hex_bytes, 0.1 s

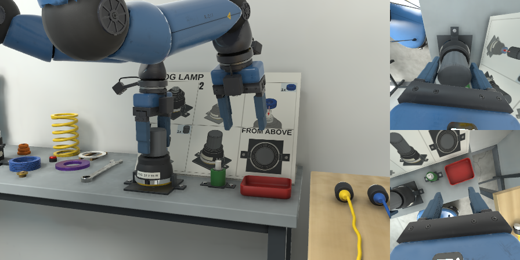R 103 117 772, 19 95 26, 91 -7 -41, 62. L -97 185 871, 0 100 0, 47 0 88, 71. Camera 1045, 0 17 99, 100 0 0

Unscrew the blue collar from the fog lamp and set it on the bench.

8008008008008008005678047FC80280180089FAA4
